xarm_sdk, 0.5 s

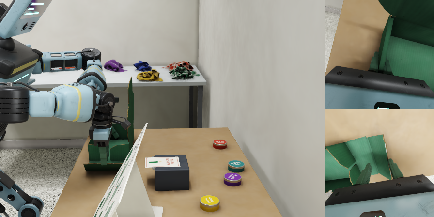R 520 -223 67, 0 9 -100, 0 -100 -9, 49. L 514 121 24, 51 2 -86, 3 -100 0, 9. Base. Camera 730 -1390 582, -1 96 -28, 100 0 -1
right.set_servo_cartesian([520.3, -222.7, 67.4, -174.8, 0.2, 0.3])
right.set_gripper_position(375)
left.set_servo_cartesian([514.0, 121.1, 24.2, -179.9, -31.0, 1.5])
left.set_gripper_position(71)
base.move(0.0, 0.0, 0.0)

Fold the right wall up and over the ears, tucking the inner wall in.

right.set_servo_cartesian([519.5, -227.8, 70.5, -171.0, -2.2, 0.5])
right.set_gripper_position(117)
left.set_servo_cartesian([515.9, 120.7, 14.0, -180.1, -32.0, 1.6])
left.set_gripper_position(1)
base.move(0.0, 0.1, 0.0)
